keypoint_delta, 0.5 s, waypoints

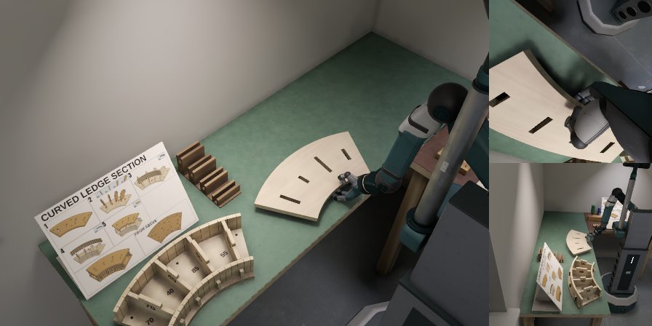R 301 1268 1053, -64 19 75, -6 96 -29, 23, tips 21 44 80, 22 80 125, 4 83 125. Base. Camera 1322, 0 75 66, 100 0 0

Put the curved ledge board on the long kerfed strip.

R490503511502486501499496501t500501500i500501500 B500500500
